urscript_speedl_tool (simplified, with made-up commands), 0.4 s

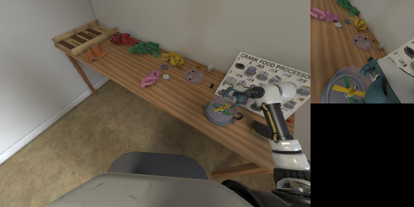R 414 541 387, -15 99 -4, -13 2 99, 63, tips 15 8 124, 23 86 126, 7 85 125, -10 40 66, -21 39 60. Base. Head 4 56. Camera 687, 0 83 56, 100 0 0

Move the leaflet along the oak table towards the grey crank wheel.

speedl(in_tool([0.000, 0.000, 0.000, 0.00, 0.00, 0.00]), a=5)
rq_move(149)
set_thumb([0.000, 0.012, 0.000])
set_index([0.000, -0.020, 0.000])
set_middle([0.000, -0.021, 0.000])
set_ring([0.000, 0.000, 0.000])
set_little([0.000, 0.000, 0.000])
set_base([0.000, 0.000, 0.000])
set_head([0.00, 0.00])
